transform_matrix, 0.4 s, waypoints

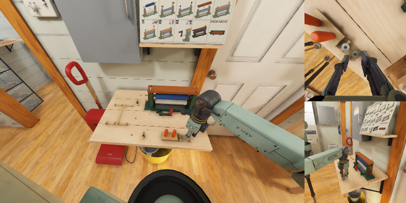R 556 -59 39, 0 0 -100, 88 -47 0, 35. Base. Head 21 43. Camera 233 30 539, 68 26 -69, 36 -93 0
matrix: 0.468 0.884 -0.002 0.556 0.884 -0.468 0.000 -0.059 -0.001 -0.002 -1.000 0.039; gripper: 0.035
base: 0.000 0.000 0.000
head: 0.369 0.758

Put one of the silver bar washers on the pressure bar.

matrix: 0.468 0.884 0.000 0.556 0.884 -0.468 0.000 -0.058 0.000 0.000 -1.000 0.027
head: 0.367 0.756
